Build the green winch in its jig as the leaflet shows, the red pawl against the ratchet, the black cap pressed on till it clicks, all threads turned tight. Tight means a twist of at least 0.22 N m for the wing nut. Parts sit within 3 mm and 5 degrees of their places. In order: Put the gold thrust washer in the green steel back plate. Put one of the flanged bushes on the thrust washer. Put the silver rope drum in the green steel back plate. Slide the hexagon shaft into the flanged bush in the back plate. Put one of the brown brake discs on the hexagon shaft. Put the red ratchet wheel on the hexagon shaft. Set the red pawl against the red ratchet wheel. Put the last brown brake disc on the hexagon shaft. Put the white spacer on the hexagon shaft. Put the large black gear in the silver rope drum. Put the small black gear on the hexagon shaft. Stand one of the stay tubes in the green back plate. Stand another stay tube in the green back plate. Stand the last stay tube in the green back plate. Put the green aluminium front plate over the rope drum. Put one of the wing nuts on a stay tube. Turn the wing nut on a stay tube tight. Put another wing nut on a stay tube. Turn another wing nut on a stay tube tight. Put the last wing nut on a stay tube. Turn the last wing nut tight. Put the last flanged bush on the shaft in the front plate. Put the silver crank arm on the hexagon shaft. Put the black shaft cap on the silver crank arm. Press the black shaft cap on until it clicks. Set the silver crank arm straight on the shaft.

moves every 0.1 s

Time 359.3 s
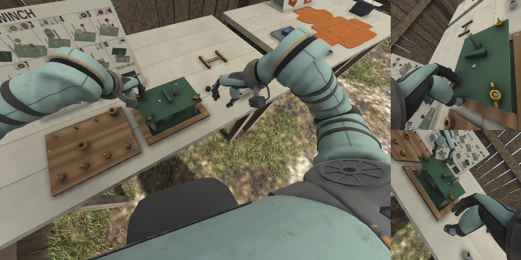C563 R526579317501600498428502569032t513517604i520562605m506562605e605574299 L458587320500600500485500401035t513483605i520438605m506432606e389560265

Lm498516496
Lm498516496
Lm498516496
Lm498517495
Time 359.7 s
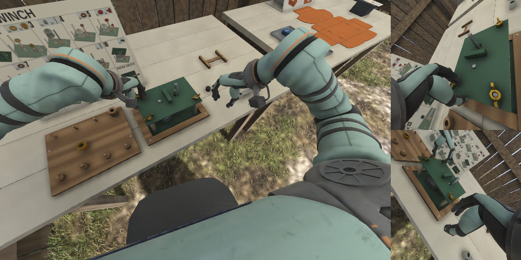C563 R526579317501600498428502569032t513517604i520562605m506562605e605574299 L458587320500600500484500401034t513483605i520438605m506434606e389560265

L499499499t500503500i500496500m499513496
R498498500500499500500 L502498503
R496498505500496500500 L503495503t500503500m499512496
R494498511501492500500 L502490502
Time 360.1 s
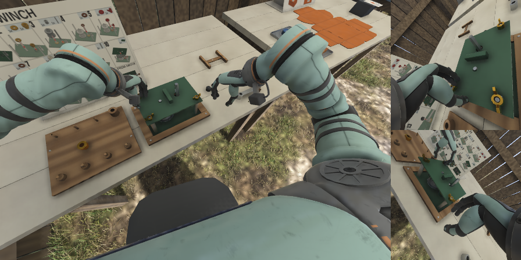C563 R526579319501600498425502566032t513517604i520562605m506562605e605575300 L460586322500600500485500401035t513486605i520435605m505441604e391559267

R492498518501489500500 L500487500m499506497
R489499525500486500500e477517509 L499486499m500503499
R487499528501483500500e472517511 L497485498m500495501
R487498529501482500500e472512511 L495484497500501500500m501491503
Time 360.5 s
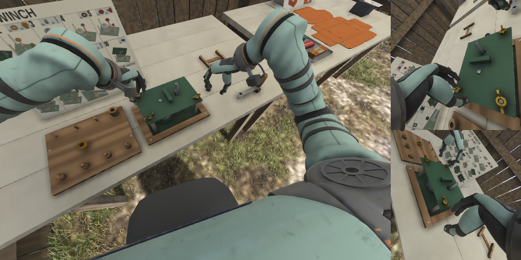C563 R521579331501600498412502547032t513517604i520562605m506562605e596581303 L459580322500600500485500401035t513486605i520434605m505442603e390555268

R487498529501483500500e472507512 L489487492500502500500m501491503
R488498529501483501500e472504512 L479493484500503500500
R488498529501482501500e472501513 L469497477500505500500
R487498528501482500500e471497514 L462498473500506500500m500499500
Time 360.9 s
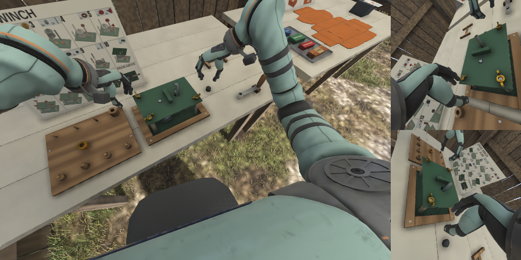C563 R516579345501600498402501521032t513517604i520562605m506562605e584582309 L449578314500600500479500402039t513487605i520434605m506435606e383554259

R487498529502483500500 L458499470500506500500
R487498529502483500500 L457499469500507500500
R488499528501483500500 L458502469499507500500e478495439
R490501528501484500500 L458506470499506500500e484493437
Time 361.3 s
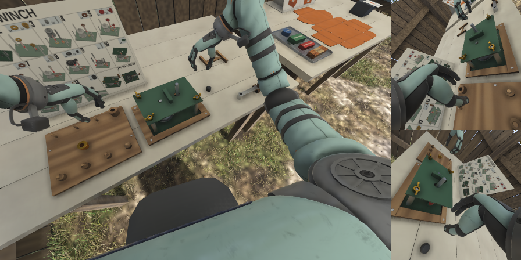C563 R510579358501600499400501495032t513517604i520562605m506562605e572577315 L431579301500600500469500405039t513487605i520434605m505435605e371552233

R491506524501487500500 L460514472500506500500e490492437
R493512518501490501500 L464523474500506500500
R496513511501493501500 L469530477499505501500
R499509505501497500500 L475534481499504501500
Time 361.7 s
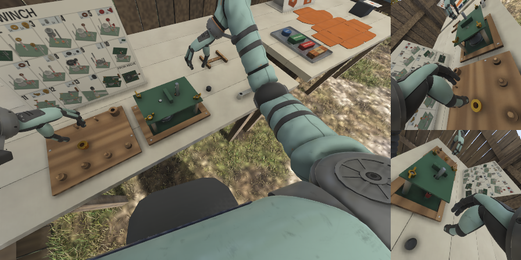C563 R507585365500600499402499480032t513517604i520562605m506562605e563575318 L416590291500600500461500408039t513487605i520434605m505435605e369547208

R501503502501499499500 L483532487
R501500500 L491526492
L497517495500501500500
L499508497
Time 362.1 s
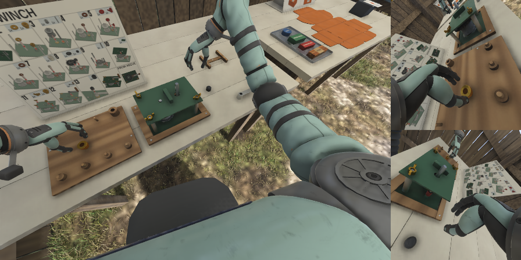C563 R507586365500600500402500480032t513517604i520562605m506562605e562575318 L412601288501600500459501409039t513487605i520434605m505435605e370551201

R502498499 L500502499
L501500499
hold
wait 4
R502498499
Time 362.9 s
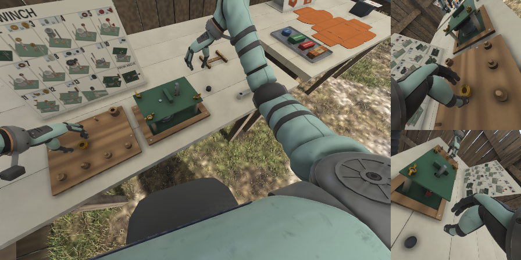C563 R507585365500600500402500480032t513517604i520562605m506562605e562575318 L412601288500600500459500409039t513487605i520434605m505435605e370552201

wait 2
R501499499
hold
L501502499
L501508499
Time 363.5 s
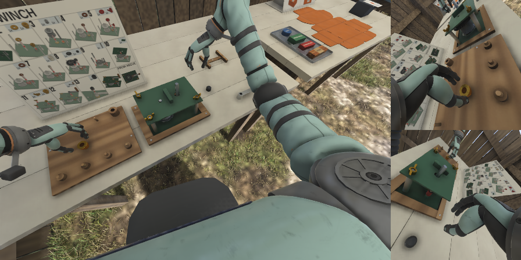C563 R507585365500600500402500480032t513517604i520562605m506562605e562575318 L412602289500600500459500409039t513487605i520434605m505435605e370552201

L501510499
L501508499
L501505499
L501501499500500501500
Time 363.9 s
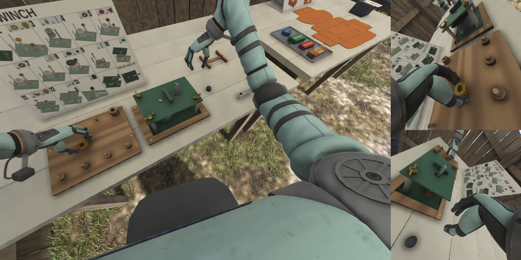C563 R507585365500600500402500480032t513517604i520562605m506562605e562575318 L412606289500600500459500409039t513487605i520434605m505435605e370556201

hold
hold
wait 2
Lt500495500i500505500m500505500
hold
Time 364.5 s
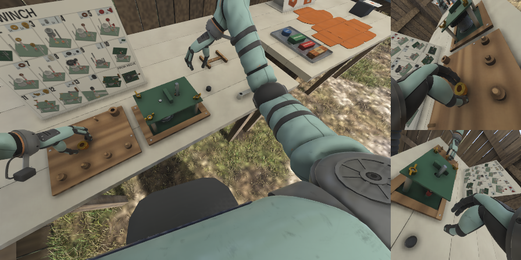C563 R507585365500600500402500480032t513517604i520562605m506562605e562575318 L412606289500600500459500409035t513485605i520437605m505437605e370556202

Lt500495500i500505500m500505500
Lt500495500i500505500m500505500
Lt500495500i500505500m500505500
Lt500495500i500505500m500506500
Lt500498499i499501500m500501499
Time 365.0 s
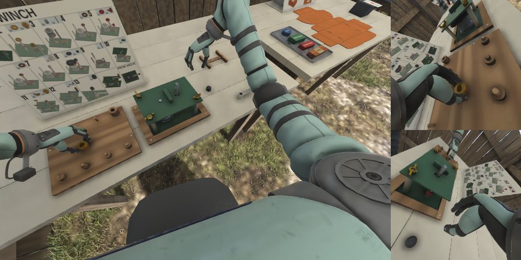C563 R507585365500600500402500480032t513517604i520562605m506562605e562575318 L412606289500600500459500409025t513481605i521443605m506443606e370556202

Lt500493498i499502499m500502498
Lt501489497i499503499m500504498
Lt501488497i499505499m500505498
Lm500506499
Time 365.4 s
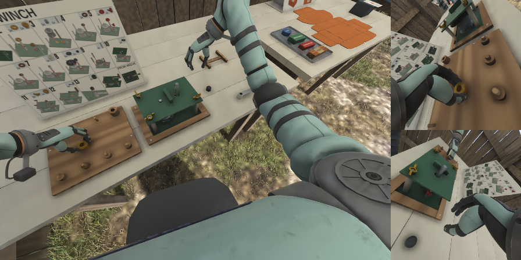C563 R507585365500600500402500480032t513517604i520562605m506562605e562575318 L412606289500600500459500409024t513479604i520442605m506442605e370556202

hold
Lm499506498
hold
hold
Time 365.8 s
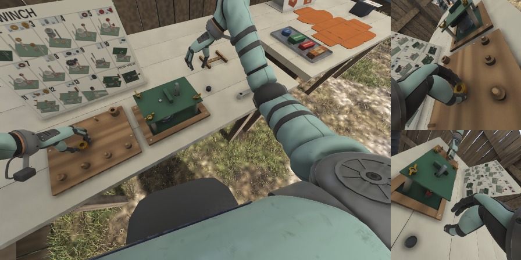C563 R507585365500600500402500480032t513517604i520562605m506562605e562575318 L412606289500600500459500409024t513479604i520442605m505443605e370556202

L501494499
L501488499
L505476501500499500500e498489504
L510464504500498500500e498486511
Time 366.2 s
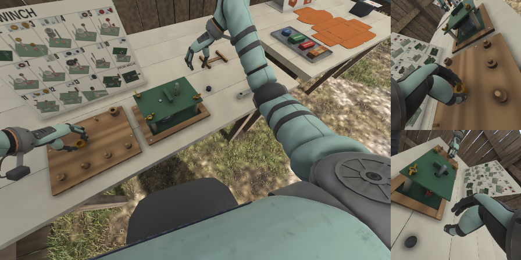C563 R507586365501600500402500480032t513517604i520562605m506562605e563575318 L413601289500600500460500408024t513479604i520442605m505443605e370552202

L519458510500497500500
L529458515500496500500
L534460519500495500500
L537462521500494500500t500490498
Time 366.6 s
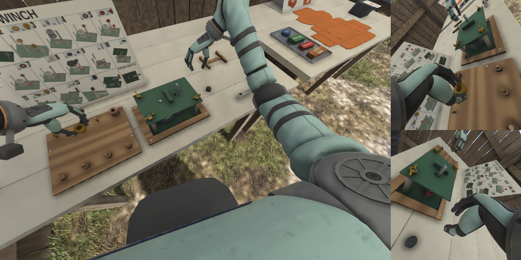C563 R507586366501600500402500480032t513517604i520562605m506562605e562575318 L423584295500600500466499406024t513479604i520442605m505443605e369549217

L539464522501494500500
L540466522501494500500
L543473523501493499500
L547481525501493499500e527495564
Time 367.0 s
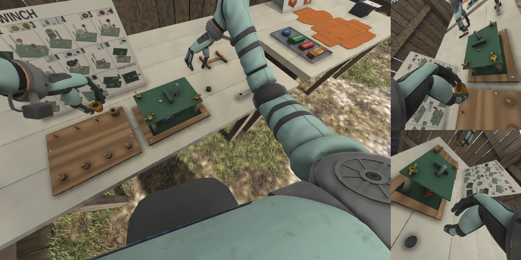C563 R507586366501600500402501480032t513517604i520562605m506562605e562575318 L441571305500600499475499403024t513479604i520443605m505443605e375546244

L548489526501493500500e534496562
L548495527501492500500
L549498527501492499500
L549498526501492499500
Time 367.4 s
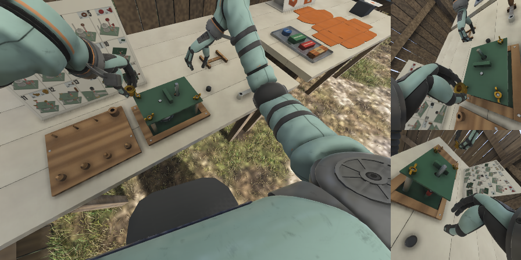C563 R507586365501600500402500480032t513517604i520562605m506562605e562575317 L462569317499600499487499401024t513479604i520443605m505443605e391542269

L548498526501492499500
L547498526501493499500e548497533
L542498523501494499500e545500526
L536498520501494499500
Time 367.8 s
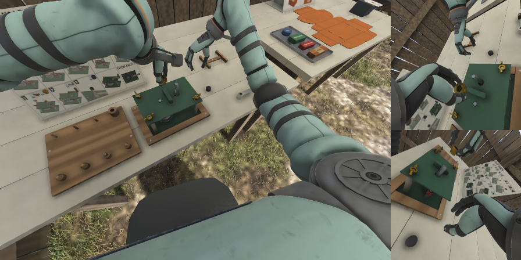C563 R507586365500600500402500480032t513517604i520562605m506562605e562575317 L482569329499600499497499400024t513479604i520443605m505443605e411538283

L526498514501495499500t499490498
L515499508
L506503503
L501507500
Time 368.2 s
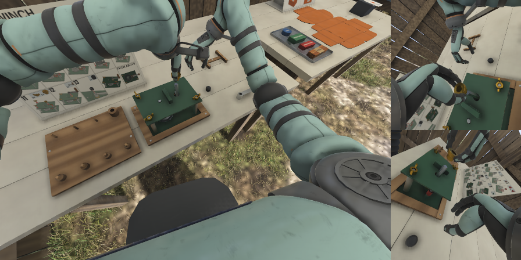C563 R507586365500600500402500480032t513517604i520562605m506562605e562575317 L490570334499600500502500400024t511480604i520443605m505443605e420538287

L499508499
L499507499
L500504499
hold
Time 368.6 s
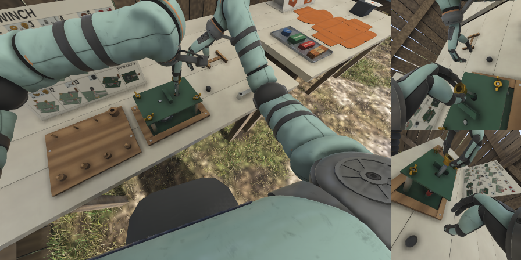C563 R507586365500600500402500480032t513517604i520562605m506562605e562575317 L490573334499600500502500400024t511480604i520443605m505443605e420540287

hold
hold
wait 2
L498498499t501489498
hold
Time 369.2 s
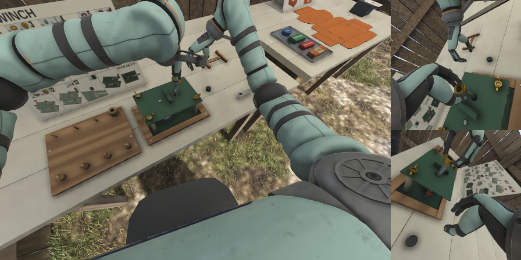C563 R507586365500600500402500480032t513517604i520562605m506562605e562575317 L490573334500600500502500400024t511479605i520443605m505443605e420540287

hold
hold
L498500499
L497502500
L498503500
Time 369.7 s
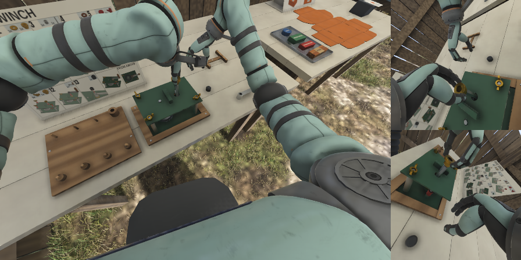C563 R507586365500600500402500480032t513517604i520562605m506562605e562575317 L489574334500600500502500400024t511479605i520443605m505443605e419541287

L499503499
L500504498
L500504498
L500502499
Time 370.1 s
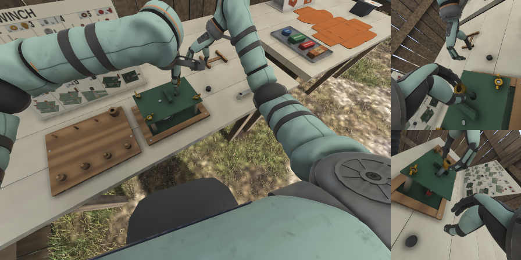C563 R507586365500600500402500480032t513517604i520562605m506562605e562575317 L489576334499600500502500400024t511479605i520443605m505443605e419543287

L500500499t502489498
hold
hold
L499502498
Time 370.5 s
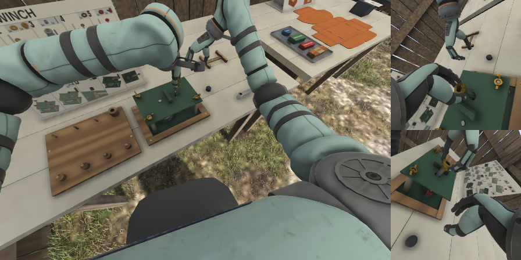C563 R507586365500600500402500480032t513517604i520562605m506562605e562575317 L489577335499600500502500400024t512479605i520443605m505443605e419543287

L499508497
L499514496
L499517496
L499512496
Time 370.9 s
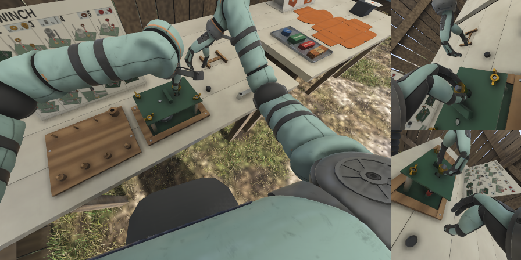C563 R507586365500600500402500480032t513517604i520562605m506562605e562575317 L489583334500600500502500400024t512479605i520443605m505443605e419547287

L499506497
L500504498t501489497i500505498m501505499
L500503498
L500503499
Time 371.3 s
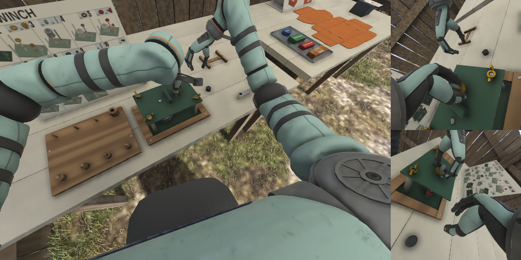C563 R507586365500600500402500480032t513517604i520562605m506562605e562575317 L489586333500600500502500400024t512479605i520443605m506442606e418549286

L499503499
hold
hold
hold
Lt500495499i500502500m500503499
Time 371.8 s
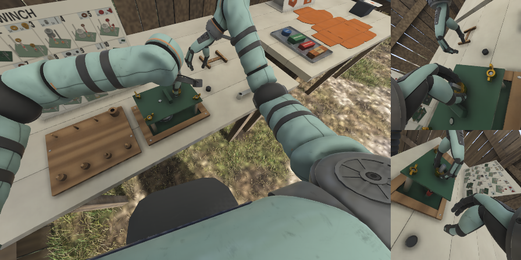C563 R507586365500600500402500480032t513517604i520562605m506562605e562575318 L489587334500600500502500400024t512479604i520443605m506443606e418549286

Lt500499500i500500501m500501500
Lt500501500i500499500m500499500
Lt500501500i500498500m500498500
Lt500502500i500498500m500497500
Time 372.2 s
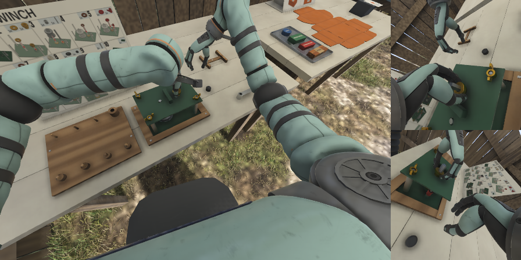C563 R507586365500600500402500480032t513517604i520562605m506562605e562575318 L489587333500600500502500400027t512481605i521442605m506441606e418550286

Li500498500
Li500499500
Lm500499500
hold
Li499499500
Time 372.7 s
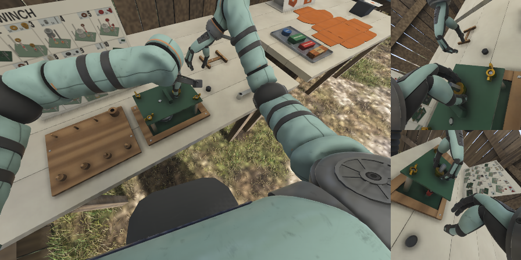C563 R507586365500600500402500480032t513517604i520562605m506562605e562575317 L489587333500600500502500400030t512482605i521440605m506439606e418550286

L500496498
L499492498
L498490498500499499500
L498490498
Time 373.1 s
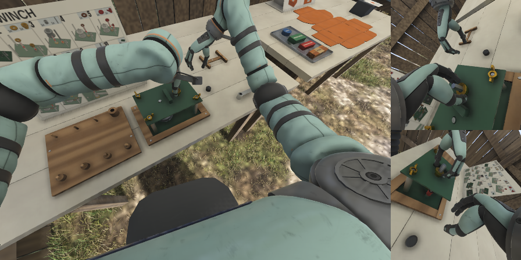C563 R507586365500600500402500480032t513517604i520562605m506562605e562575317 L488584333500600500503500400031t512483605i520439605m506439606e418548286

L499492498
hold
L500498499
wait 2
Lt501494500i500505500m499506499
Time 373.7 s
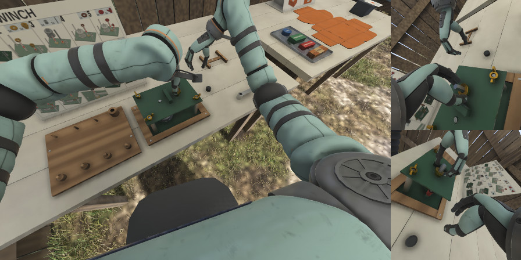C563 R507586365500600500402500480032t513517604i520562605m506562605e562575317 L488583333500600500503500400031t512482605i520439605m506439606e418547286

Li500510500
Lt500494500i500505500m500506500
Lt500495500i500505500m500505500
Lt500496500i500503500m500505500
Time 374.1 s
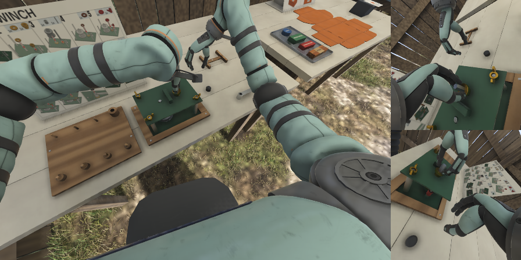C563 R507586365500600500402500480032t513517604i520562605m506562605e562575317 L488583333500600500503500400016t513475605i520447605m505446605e418547286

Lt500495498i500503499m500503499
Lt502480493i499510497m500509496
Lt500494498i500503499m500503499
Lt502485494i499508497m499507497
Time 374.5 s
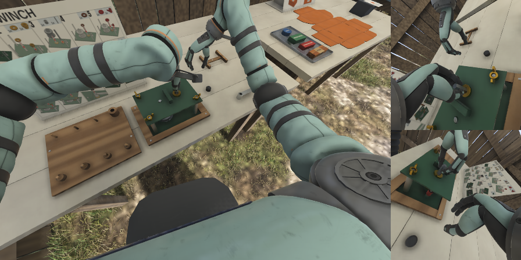C563 R507586365500600500402500480032t513517604i520562605m506562605e562575317 L488583333500600500503500400006t513469603i520450605m505450604e418547286

Lt502483493i498510496m499508496
Lt502486494i498508497m500507497
Lt501489496m500505498
L499499499t501492497i498506498m500504499
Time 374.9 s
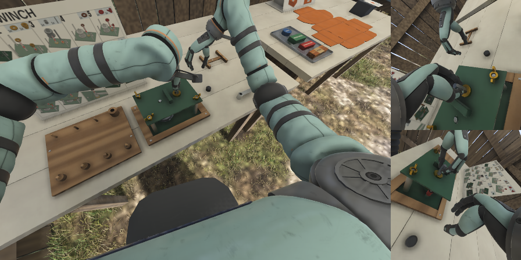C563 R507586365500600500402500480032t513517604i520562605m506562605e562575317 L488583333500600500503500400004t513467603i520451604m505452604e418547286

L499501499t500494498i499505499m500503499
L500503498t500497499i499503499m501501500
L500507498t500497499
L499511499t500498499i499502499m501500500e500513499
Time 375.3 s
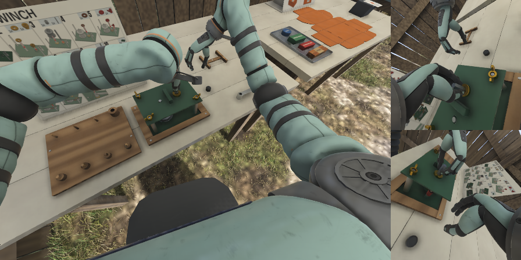C563 R507586365500600500402500480032t513517604i520562605m506562605e562575318 L488585333500600500503500400005t513469603i520450604m505452604e418548287

L499511499
L500510499t500496499i500503499
L500509498t501492498i499505499m499502499
L499511498t502485495i499508498m499505498
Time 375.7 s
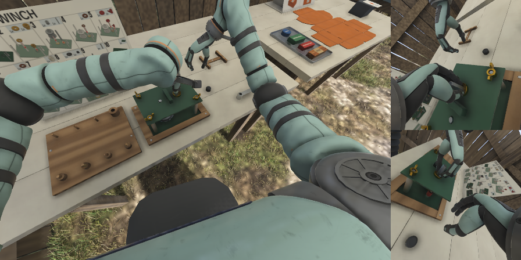C563 R507586366500600500402500480032t513517604i520562605m506562605e562575318 L488587334501600501503501400005t513469603i520450604m505451604e418551287

L499512499t502483493m499507497
Lt502485494
Lt502488495i499507498m500505498
Lt501490497i499506499m500503499
Lt501492498i499504499m500502499
Lt501494499m500501500
R501499500t500503500i500499500m500498500 L500508499t500497499i500502500
R503499500500502500500t501515497i499493499m500493498 L500500499t500501500i500501500m500501500
